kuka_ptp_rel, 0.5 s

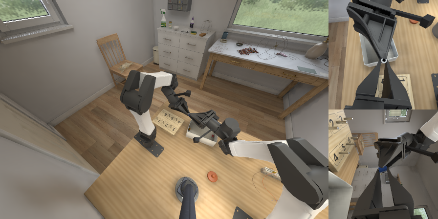R joints 52 26 128 -67 64 80, 286 167 149, 22 98 4, -19 0 98, 18. L joints -10 -5 122 71 44 66, 286 188 153, 4 -72 -69, -98 12 -18, 11. Camera -100 49 642, 51 41 -76, 63 -78 0

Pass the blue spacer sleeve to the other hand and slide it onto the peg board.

R: PTP_REL {A1 0.03, A2 0.01, A3 0.34, A4 -0.76, A5 0.04, A6 0.23}
R: GRIP(33.0)
L: GRIP(0.8)
